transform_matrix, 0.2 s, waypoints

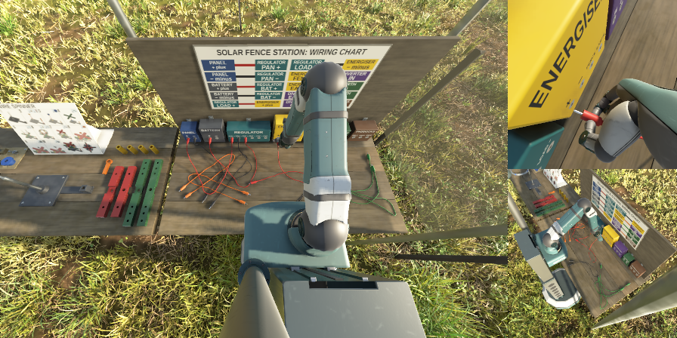R 572 47 80, 43 59 -68, 3 -76 -65, 0, tips 19 38 105, 18 59 107, 6 45 62. Base. Head 0 64. Camera 3 172 899, 44 0 -90, 0 -100 0
matrix: 0.901 0.033 0.433 0.572 -0.256 -0.763 0.593 0.047 0.350 -0.645 -0.679 0.080; gripper: 0.000; thumb: 0.019 0.038 0.105; index: 0.018 0.059 0.107; middle: 0.006 0.045 0.062
base: 0.000 0.000 0.000
head: 0.001 1.116

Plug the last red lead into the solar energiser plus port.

matrix: 0.900 0.005 0.435 0.577 -0.279 -0.761 0.585 0.039 0.334 -0.648 -0.684 0.066; thumb: 0.021 0.057 0.093; index: 0.023 0.038 0.094; middle: 0.006 0.046 0.062
